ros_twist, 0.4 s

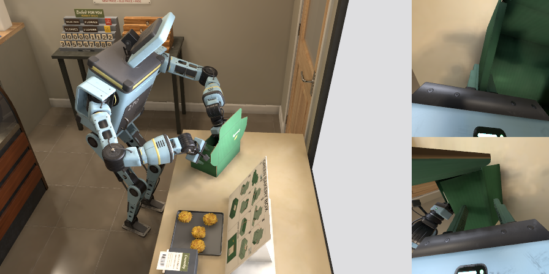R 563 -147 109, 13 59 -80, -11 -79 -61, 59. L 582 90 19, 34 -5 -94, -15 -99 0, 9. Base. Camera 1144 -1343 1259, -34 71 -61, 91 41 -2

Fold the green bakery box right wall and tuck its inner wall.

right_twist: {linear: {x: -0.002, y: 0.028, z: -0.063}, angular: {x: -1.01, y: -0.10, z: -0.11}}
right_gripper: {position: 0.051}
left_twist: {linear: {x: 0.000, y: 0.000, z: 0.000}, angular: {x: 0.00, y: 0.00, z: 0.00}}
left_gripper: {position: 0.005}
cmd_vel: {linear: {x: 0.000, y: 0.000}, angular: {z: 0.000}}
